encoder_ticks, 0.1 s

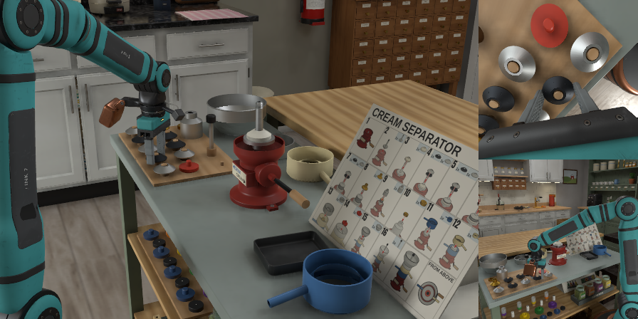R joints -54 4 116 0 61 -94, 401 476 34, 0 0 -100, -53 -85 0, 57. Base. Camera 255 -1056 646, 22 90 -38, 97 -24 0
1428,2090,3366,2048,2737,984,57,0,0,2048

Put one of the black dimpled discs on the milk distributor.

1429,2085,3356,2048,2753,984,47,0,0,2048
